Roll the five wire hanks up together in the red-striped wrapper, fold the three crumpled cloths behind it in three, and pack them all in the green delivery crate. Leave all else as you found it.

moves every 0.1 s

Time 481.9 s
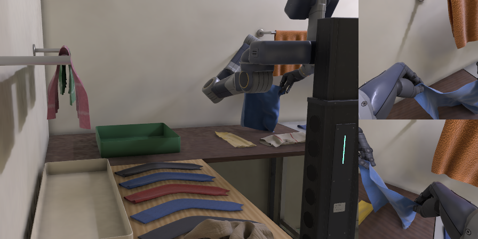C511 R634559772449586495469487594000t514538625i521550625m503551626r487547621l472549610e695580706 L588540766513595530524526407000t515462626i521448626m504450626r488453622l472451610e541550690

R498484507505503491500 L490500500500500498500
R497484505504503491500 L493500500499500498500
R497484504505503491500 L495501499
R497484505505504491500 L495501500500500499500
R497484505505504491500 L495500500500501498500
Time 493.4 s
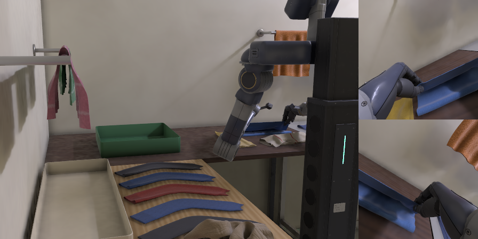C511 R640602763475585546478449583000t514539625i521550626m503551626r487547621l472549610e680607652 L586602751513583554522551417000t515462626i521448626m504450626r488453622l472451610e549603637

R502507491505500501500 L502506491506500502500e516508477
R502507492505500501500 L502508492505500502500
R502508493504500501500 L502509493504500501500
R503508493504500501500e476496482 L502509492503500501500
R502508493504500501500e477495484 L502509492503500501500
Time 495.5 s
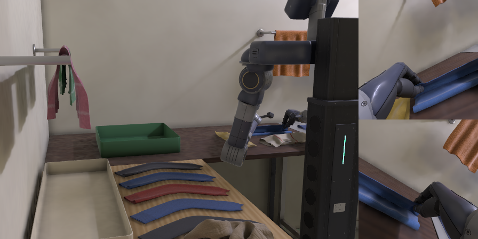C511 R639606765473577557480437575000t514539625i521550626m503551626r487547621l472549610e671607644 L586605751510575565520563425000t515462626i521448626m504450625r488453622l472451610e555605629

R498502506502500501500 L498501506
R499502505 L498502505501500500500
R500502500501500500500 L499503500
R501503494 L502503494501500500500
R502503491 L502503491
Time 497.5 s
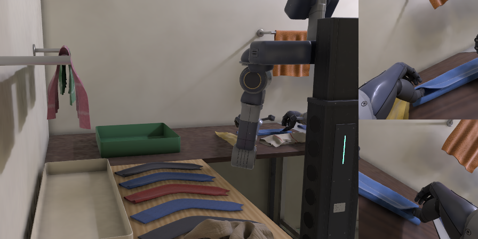C511 R640607762472576559481436574017t515531624i521563625m504563625r487563622l473564610e665606639 L587607748510574567520564426016t515469624i521437625m504437625r487437621l472436610e563607622

R502498491i500499500 L502498491e507501492
R502498490e488497493 L502497491
R503497490499500500500e488496493 L503496490499500500500e499499495
R503497489498500500500e490496493 L502496489498500500500e489498497
R503497489e491496493 L503497489
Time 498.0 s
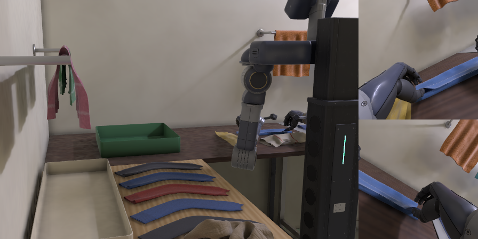C511 R642606757472577558481437575017t515531624i521562625m504563625r487563622l473564610e659604634 L588605743509575566520563425016t515469624i521438625m504437625r487437621l472435610e563607619

R502498489499500499500 L503497489499500499500
R502496489498500499500 L502496489498500499500
R502490491496499499500 L502490490496500499500
R503484492494499499500 L503484492493500499500
R503482492492500498500 L503483491492500498500
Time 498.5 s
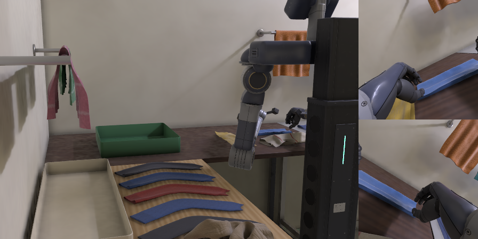C511 R643602752473581553479442578017t515531624i521562625m504563625r487563622l473564610e657604633 L589601738511579561521558421016t515469624i521438625m504437625r487437621l472435610e561607620

R503481492492500498500 L503484490492500498500e559503498
R503481493493500498500 L502482491492500498500e572499501
R502481493493500498500 L502479493493500498500
R501480495492500498500 L501479496492500499500
R500479498491500498500 L500478499492500499500
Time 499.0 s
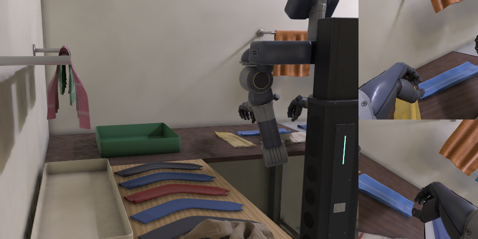C511 R644591748477589539476456587017t515531624i521562625m504563625r487563622l473564610e675607646 L591590734514587547523543413016t515469624i521438625m504437625r487437621l472435610e593605623

R500478501491500498500 L499476501492500498500
R499476501491500498500 L499476501491500498500e551470538
R499475501491500498500 L499476500491500498500e550463538
R499476501492500498500 L500478499491500497500e541462535
R499483500495500499500 L500485499e523475521
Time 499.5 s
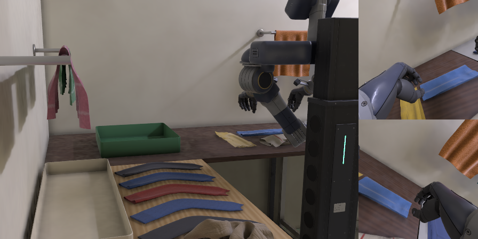C511 R644579748481595524475472593017t515531624i521562625m504563625r487563622l473564610e701597678 L591578735518593533525528407016t515469624i521438625m504437625r487437621l472435610e619588643

hold
L499499498500501500500
hold
hold
hold
hold
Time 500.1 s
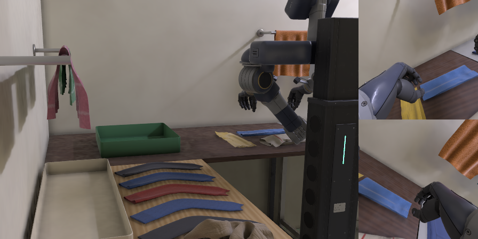C511 R644579748481595523475472593017t515531624i521562625m504563625r487563622l473564610e702595681 L591578734518593532524528407016t515469624i521438625m504437625r487437621l472435610e621586645

B498500503
B491500512
B480499526
B469498541
R500497495 B460498553
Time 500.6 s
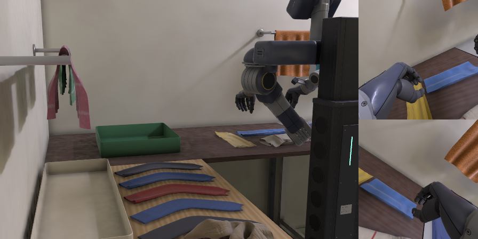C511 R639579744480595522470473591017t515531624i521562625m504563625r487563622l473564610e700595679 L586578727517593533529527408016t515469624i521438625m504437625r487437621l472435610e622586637

L500498497 B453497562
B448496568
B446496572
B446496572
B448496569
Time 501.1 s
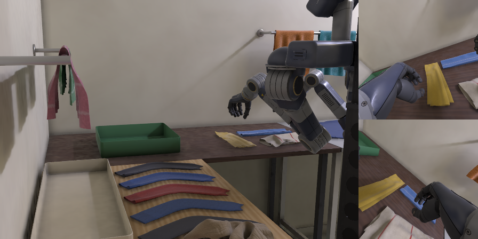C511 R616578714475595516446472580017t515531624i521562625m504563625r487563622l473564610e693595669 L570578683507593537553528420016t515469624i521438625m504437625r487437621l472435610e628586609

B453496562
B460497553
B469498542
B479499529
B490500514
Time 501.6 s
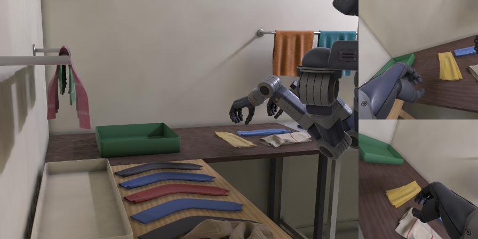C511 R606578691472595511433472568017t515531624i521562625m504563625r487563622l473564610e690595662 L567577653500593537567528431016t515469624i521438625m504437625r487437621l472435610e637586590

B498501506
B499504509
B496507519
B493510529
B491513538
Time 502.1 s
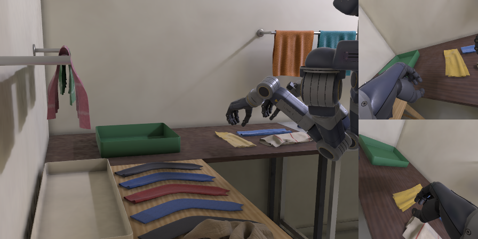C511 R600579687472595509430473565017t515531624i521562625m504563625r487563622l473564610e684595660 L562578647498593537570527434016t515469624i521438625m504437625r487437621l472435610e635586586

B489516547
B487518554
B486519561
B484521566
B483523571
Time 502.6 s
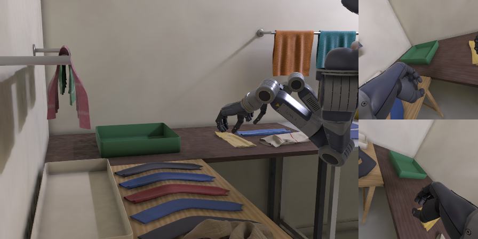C511 R574579658470595503417472548017t515531624i521562625m504563625r487563622l473564610e663595652 L546578611490593536583528451016t515469624i521438625m504437625r487437621l472435610e631586569

B482525575
B482525579
B481526581
B481526581
B481526580
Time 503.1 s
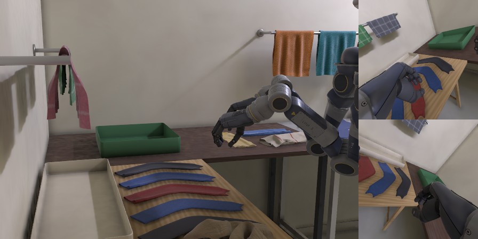C511 R551579613471595494406472521017t515531624i521562625m504563625r487563622l473564610e637595633 L538578559480593531594528478016t515469624i521438625m504437625r487437621l472435610e632586544

B481525579
B481524576
B482523572
B484522567
B486520562
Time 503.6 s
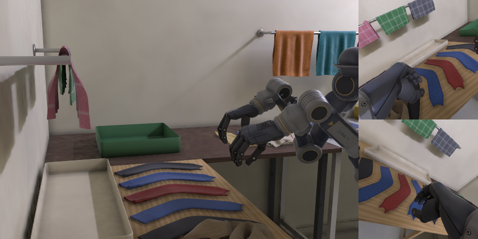C511 R542578565473595486404472494017t515531624i521562625m504563625r487563622l473564610e619595609 L545578510472593525596528505016t515469624i521438625m504437625r487437621l472435610e639586522

B488518555
B489515548
B491513540
B493510531
B495507521
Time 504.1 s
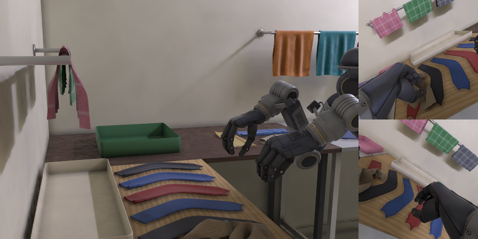C511 R543578536476595482407472478017t515531624i521562625m504563625r487563622l473564610e612595592 L556578482468593519594528522016t515469624i521438625m504437625r487437621l472435610e646586510

B497504512
hold
hold
hold
hold
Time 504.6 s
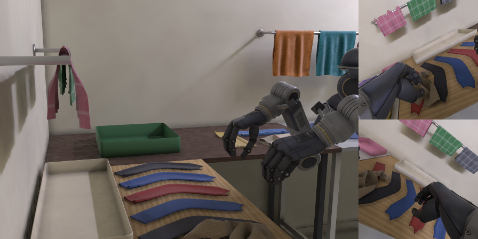C511 R544579533477595481407472476017t515531624i521562625m504563625r487563622l473564610e611595590 L557578479468593519593528523016t515469624i521438625m504437625r487437621l472435610e647586509

hold
Rt500497500i500504500m500503500r500504500l499504500 L515501485500498503500t500503500i500497500m500497500r500497500l500497500e510500504
Rt500489500i500512500m500512500r500511500l500510500 L528503471500496506500t500508500i500492500m500492500r500492500l500492500e520508498
Rt500489500r500511500l500510500 L531503468499497507500m500493500
Rl500508499 L528500472498498506500
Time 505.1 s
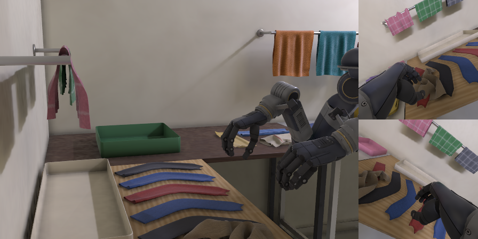C511 R544578533477595481407472476035t515522624i521572625m504572625r487572622l473573610e611595590 L566578470461590517590534527029t515475624i521431625m504431625r487431621l472428610e654589507

R502501496500500501500 L525498477498500506500
R504502493500500502500 L524497481498501505500
R508504487500500503500 L522497484498503504500
R511506482500501505500 L520497488498504503500e509515478
R513508477500501507500 L517498490498504502500e507514478
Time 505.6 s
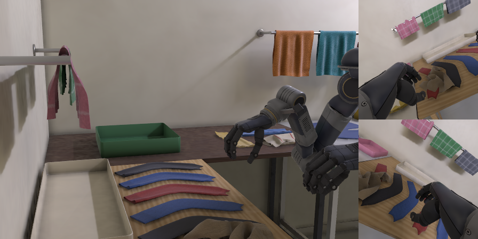C511 R546580529473594481408469476040t515519624i521574625m504575625r487575622l473577609e615598587 L577577461453587515587543523032t515477624i521430625m504430625r487429621l472427610e661598497

R515509473500500508500 L515498492498505501500e502509483
R517511471500500508500 L513500493499505500500
R517512470499501508500 L511502493499506499500
R517511470499501508500e540512473 L508503493500506498500
R516510471500501508500e550509465 L507505493501505497500e491506484
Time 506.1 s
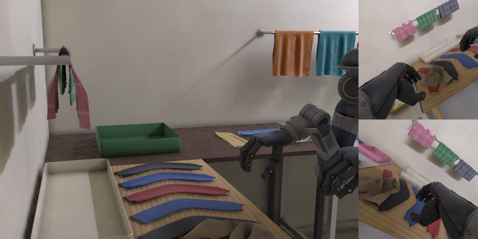C511 R554586512458589481414455478040t515519624i521574625m504575625r487575622l473577609e633606574 L584577456455588517589543512032t515477624i521430625m504430625r487429621l472427610e660601489

R511508477500501507500 L507510495502503496500e515514463
R508506484500500505500 L507512495501502496500e538519434
R506505488500500504500 L503507493501502498500e542513414
R506506488500501504500 L498496493502502500500e530501407
R505508487500501504500 L497495491503503499500e514493426
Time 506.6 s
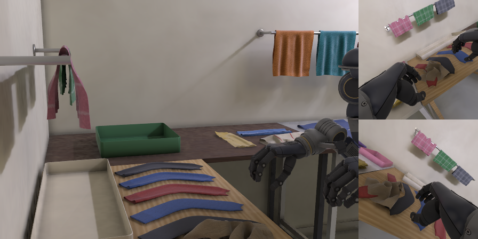C511 R558590502450584481418446479040t515519624i521574625m504575625r487575622l473577609e657606556 L586581453461589522592538509032t515477624i521430625m504430625r487429621l472427610e675607453

R504510484499501505500 L496497489505504497500e502491453
R503511484499501506500 L496502484507502496500e501491467
R501511485500500505500 L496501481508501496500e501491470
R500511486500500505500 L495499477510501496500e499490471
R499511487499501505500 L493497475512500496500e498488473
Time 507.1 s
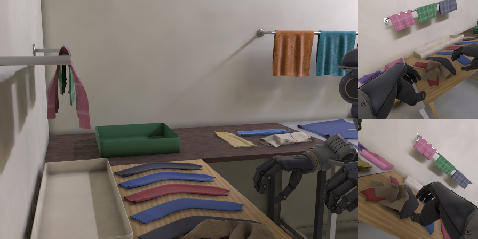C511 R559596494442579482424439480040t515519624i521574625m504575625r487575622l473577609e666603552 L584580444468588536595530510032t515477624i521430625m504430625r487429621l472427610e675602432

R500511486499501505500 L492493473514499497500
R499511487500501505500 L491490473516499498500
R499511487500501505500 L494492481511499499500
R499510488499501505500e501499497 L498496493504500500500
R500509490499500504500e496502501
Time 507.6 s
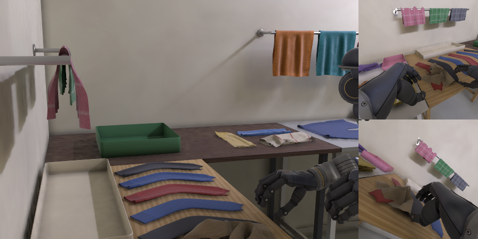C511 R558602486434573482429432482040t515519624i521574625m504575625r487575622l473577609e670600548 L580577433471579553596524516032t515477624i521430625m504430625r487429621l472427610e674597422

R500507492500500503500
R500505495500500502500
R500503497
R500501498499500501500
hold
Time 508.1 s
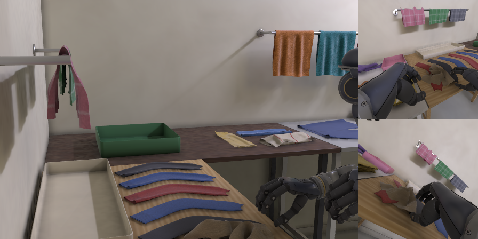C511 R558604483432571482431430482040t515519624i521574625m504575625r487575622l473577609e668601548 L580577433471579553596524516032t515477624i521430625m504430625r487429621l472427610e674597422

hold
R501499502
hold
hold
L501499502
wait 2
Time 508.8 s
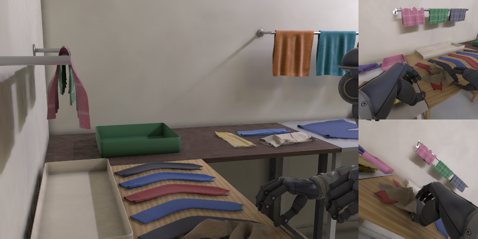C511 R558604483432571482432429482040t515519624i521574625m504575625r487575622l473577609e668601549 L580577433471580553596524516032t515477624i521430625m504430625r487429621l472427610e674597422

R500500501
R499501502
R498503502
R497504502
R496504502
R496504502
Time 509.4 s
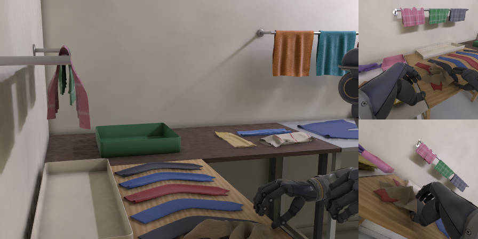C511 R556606483432571482432429482040t515519624i521574625m504575625r487575622l473577609e667602549 L580577433471580553596524516032t515477624i521430625m504430625r487429621l472427610e674597422

R495503502
R494502501
R494501500
R494500499
R493500499
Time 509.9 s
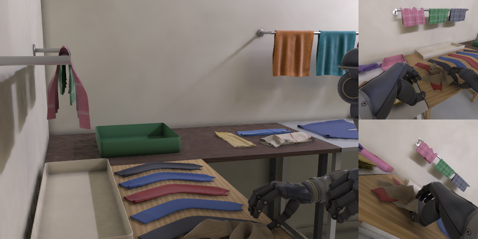C511 R553607483432571482432429482040t515519624i521574625m504575625r487575622l473577609e664603548 L580577433471580553596524516032t515477624i521430625m504430625r487429621l472427610e674597422

R493500499
R495500500
R496499500
R497499500
hold
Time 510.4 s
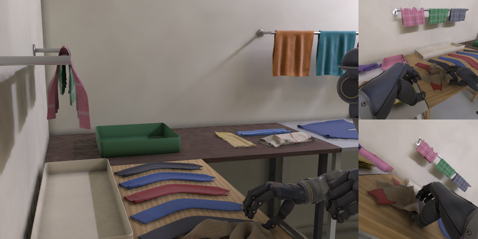C511 R550607482432571482432429482040t515519624i521574625m504575625r487575622l473577609e663603545 L580577433471580553596524516032t515477624i521430625m504430625r487429621l472427610e674597422

R500500500
hold
hold
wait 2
R500499502
R500499503
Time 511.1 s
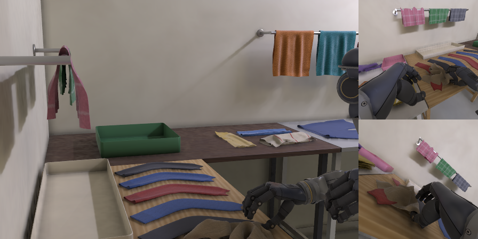C511 R549607482432571482432429482040t515519624i521574625m504575625r487575622l473577609e662603545 L580577433471580553596524516032t515477624i521430625m504430625r487429621l472427610e674597422

hold
hold
hold
R500500501501500498500
R499500501502501495500
R498500501502501491500
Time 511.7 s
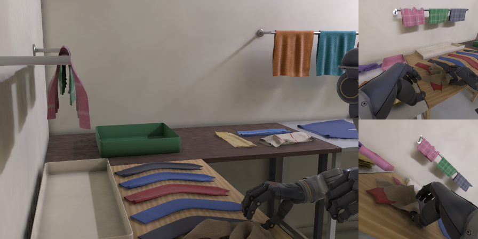C511 R549608483434573483429432481040t515519624i521574625m504575625r487575622l473577609e663602543 L580577433471580553596524516032t515477624i521430625m504430625r487429621l472427610e674597422

R497500500503500487500
R496500500504500486500
R497500500504499486500 L500500502
R498499500502499489500
R499499500501500493500
